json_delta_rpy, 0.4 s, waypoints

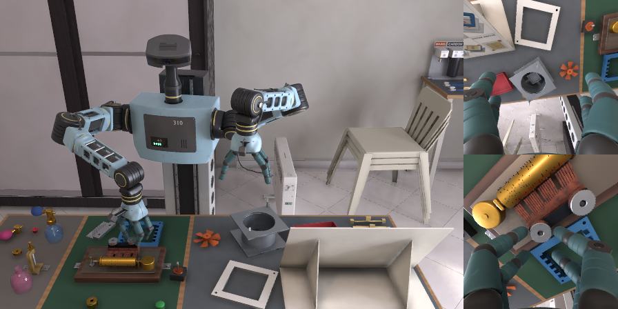R 484 -10 883, 0 0 -100, -45 -89 0, 32, tips 19 -24 131, 19 24 131, -19 24 131, -19 -24 131. L 452 332 1122, 0 0 -100, 0 -100 0, 112, tips 19 66 131, 19 -66 131, -19 -66 131, -19 66 131. Base. Camera 1536 478 1733, -88 -15 -45, -17 99 0

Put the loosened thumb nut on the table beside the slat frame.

{"right": {"position": {"x": 14.4, "y": 10.2, "z": -1.1}, "rotation": {"roll": 0.1, "pitch": -0.2, "yaw": -56.8}, "thumb": {"thumb_x": 0.0, "thumb_y": -0.1, "thumb_z": 0.0}, "index": {"index_x": 0.0, "index_y": 0.1, "index_z": -0.2}, "middle": {"middle_x": 0.0, "middle_y": 0.4, "middle_z": -0.3}, "ring": {"ring_x": 0.0, "ring_y": -0.7, "ring_z": -0.2}}, "left": {"rotation": {"roll": 0.0, "pitch": -0.1, "yaw": 0.0}}, "base": {"forward": 0.1, "left": 0.0, "turn_left": 0.0}}
